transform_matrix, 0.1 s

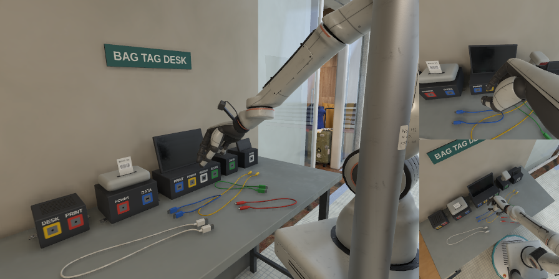R 498 304 1020, 5 56 -83, 99 5 9, 9, tips 22 44 177, 22 87 178, 9 62 106, -14 57 94, -31 56 85. Base. Camera -303 465 1268, 95 -23 -20, -25 -97 -5
matrix: -0.095 0.994 0.046 0.498 0.829 0.053 0.557 0.304 0.552 0.091 -0.829 1.020; gripper: 0.009; thumb: 0.022 0.044 0.177; index: 0.022 0.087 0.178; middle: 0.009 0.062 0.106; ring: -0.014 0.057 0.094; little: -0.031 0.056 0.085
base: 0.000 0.000 0.000

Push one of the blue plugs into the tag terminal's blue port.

matrix: -0.167 0.981 -0.094 0.492 0.774 0.190 0.604 0.328 0.611 0.028 -0.791 0.990; gripper: 0.010; index: 0.022 0.088 0.178; middle: 0.008 0.062 0.106; little: -0.030 0.056 0.085
